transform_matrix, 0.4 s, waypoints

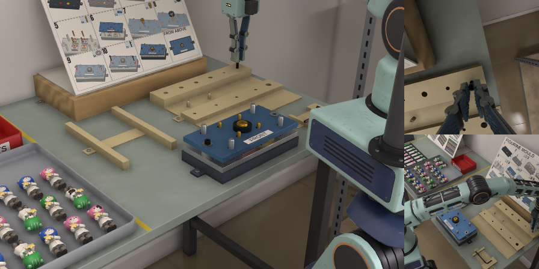R 716 -70 872, 0 0 -100, 26 -96 0, 10. Base. Camera -579 741 1436, 77 -42 -48, -47 -88 2
matrix: 0.965 0.262 0.005 0.716 0.262 -0.965 -0.002 -0.070 0.004 0.003 -1.000 0.872; gripper: 0.010
base: 0.000 0.000 0.000

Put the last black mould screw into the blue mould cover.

matrix: 0.953 0.304 0.008 0.709 0.304 -0.953 -0.002 -0.068 0.007 0.004 -1.000 0.918; gripper: 0.000
